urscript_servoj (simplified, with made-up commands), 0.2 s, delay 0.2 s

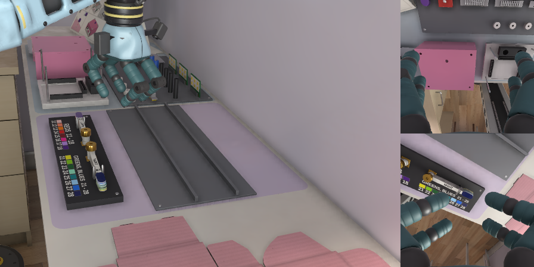R joints 29 72 -20 115 79 -105 93, 409 -367 934, 0 0 -100, 47 -88 0, 36, tips 19 -26 110, 19 26 111, -19 26 111, -19 -26 111. L joints 106 51 -94 94 -79 97 -47, 498 246 1023, 0 0 -100, 0 -100 0, 112, tips 19 66 131, 19 -66 131, -19 -66 131, -19 66 131. Torso joints 662. Base. Camera 243 -1046 1216, 38 82 -43, 92 -38 8
right: servoj([0.5021, 1.2511, -0.3503, 2.0020, 1.3789, -1.8399, 1.6205])
right: rq_move(173)
right: set_thumb([0.019, -0.026, 0.110])
right: set_index([0.019, 0.026, 0.111])
right: set_middle([-0.019, 0.026, 0.111])
right: set_ring([-0.019, -0.026, 0.111])
left: servoj([1.8484, 0.8933, -1.6490, 1.6406, -1.3870, 1.6963, -0.8182])
left: rq_move(0)
left: set_thumb([0.019, 0.066, 0.131])
left: set_index([0.019, -0.066, 0.131])
left: set_middle([-0.019, -0.066, 0.131])
left: set_ring([-0.019, 0.066, 0.131])
set_torso([0.662])
set_base([0.000, 0.000, 0.0000])

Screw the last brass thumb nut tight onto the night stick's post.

halt
